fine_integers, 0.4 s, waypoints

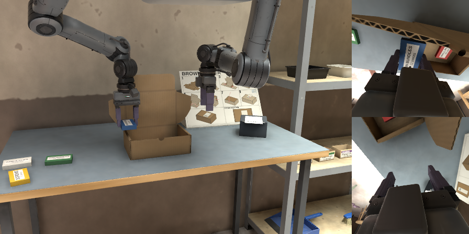R 394 -208 172, 0 0 -100, 98 -18 0, 91. L 402 118 124, 0 0 -100, -1 -100 0, 54. Base. Camera -779 305 467, 92 -30 -26, -31 -95 0
39390,-20754,17231,-24119,-20104,20,9119,40190,11791,12356,-31384,202,21,5445,0,0,0

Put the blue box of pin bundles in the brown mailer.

39396,-20763,17215,-24115,-20102,14,9119,40099,4644,10392,-31386,213,-8,4487,7,-3,-1
